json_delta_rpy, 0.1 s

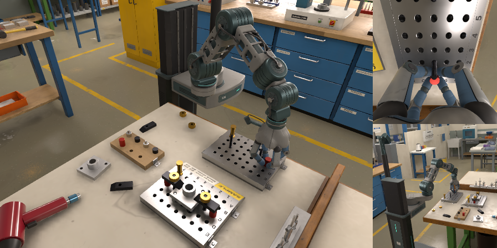R 562 -250 48, 3 1 -100, 63 77 3, 16, tips 0 -18 154, 17 0 155, 0 17 155, -18 0 155. Base. Camera 838 -917 703, -57 56 -60, 70 72 0

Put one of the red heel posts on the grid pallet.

{"arm": {"position": {"x": -0.4, "y": 0.3, "z": -0.6}, "grip": 0.00}}
